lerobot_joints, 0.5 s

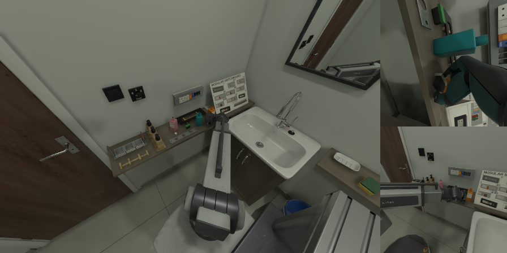R joints 53 80 77 42 -45 -105, 523 -490 20, 22 -51 -84, 94 34 4, 25, tips 15 17 122, 16 77 123, 6 36 87, -8 31 78, -18 32 71. Torso joints 649. Base. Camera 17 120 770, 55 -43 -72, -62 -79 0
{"j1.pos": 53.0, "j2.pos": 79.8, "j3.pos": 77.3, "j4.pos": 41.7, "j5.pos": -44.8, "j6.pos": -104.6, "grip.pos": 27, "thumb_x.pos": 15.4, "thumb_y.pos": 16.7, "thumb_z.pos": 122.3, "index_x.pos": 15.6, "index_y.pos": 77.0, "index_z.pos": 123.1, "middle_x.pos": 6.2, "middle_y.pos": 36.1, "middle_z.pos": 86.9, "ring_x.pos": -8.5, "ring_y.pos": 31.5, "ring_z.pos": 78.1, "little_x.pos": -18.4, "little_y.pos": 32.0, "little_z.pos": 70.6, "t1.pos": 648.8, "forward.pos": 0.0, "left.pos": 0.0, "turn_left.pos": 0.0}

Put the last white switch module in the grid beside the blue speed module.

{"j1.pos": 52.9, "j2.pos": 82.3, "j3.pos": 113.6, "j4.pos": 35.3, "j5.pos": -57.1, "j6.pos": -91.7, "grip.pos": 22, "thumb_x.pos": 15.3, "thumb_y.pos": 20.5, "thumb_z.pos": 122.3, "index_x.pos": 15.5, "index_y.pos": 74.7, "index_z.pos": 123.1, "middle_x.pos": 6.6, "middle_y.pos": 35.8, "middle_z.pos": 87.1, "ring_x.pos": -8.6, "ring_y.pos": 30.7, "ring_z.pos": 77.3, "little_x.pos": -18.1, "little_y.pos": 32.2, "little_z.pos": 71.1, "t1.pos": 648.8, "forward.pos": -0.1, "left.pos": 0.0, "turn_left.pos": 0.0}
